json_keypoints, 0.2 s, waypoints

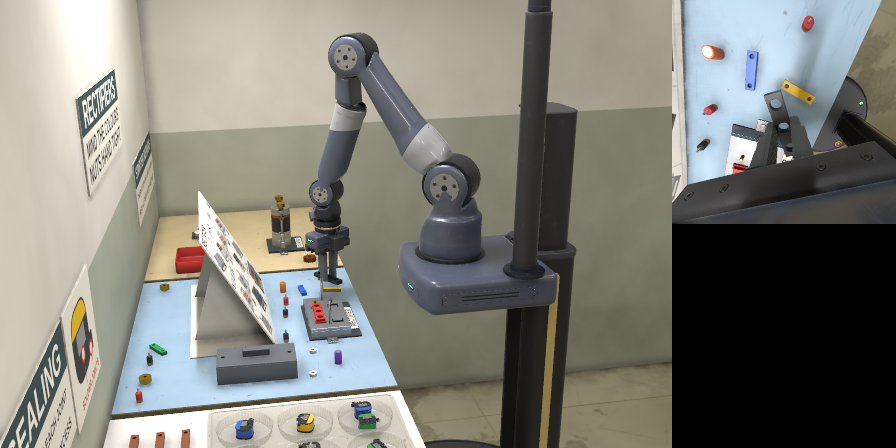R 327 -172 63, 1 0 -100, -84 -55 0, 19. Base. Camera 562 1568 771, -14 -94 -31, -99 15 -2
{"arm": {"points": [326.0, -171.1, 182.9, 343.2, -160.9, 63.0, 310.5, -182.4, 62.9]}, "base": [0.0, 0.0, 0.000]}

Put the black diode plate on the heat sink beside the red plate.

{"arm": {"points": [310.6, -129.7, 184.2, 320.8, -125.9, 64.2, 302.6, -134.4, 64.1]}, "base": [-0.1, 0.1, 0.000]}
